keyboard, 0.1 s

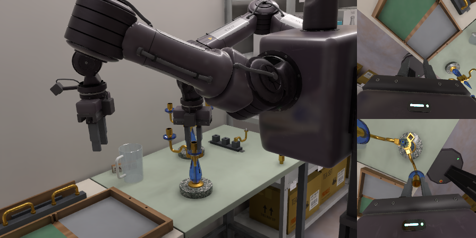R 25 425 1059, 0 100 3, 97 0 -26, 22. L -216 326 858, 1 100 0, 16 0 99, 35. Base. Camera 638, -2 30 95, 100 6 0

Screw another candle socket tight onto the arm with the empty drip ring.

R> d1 e11 x6
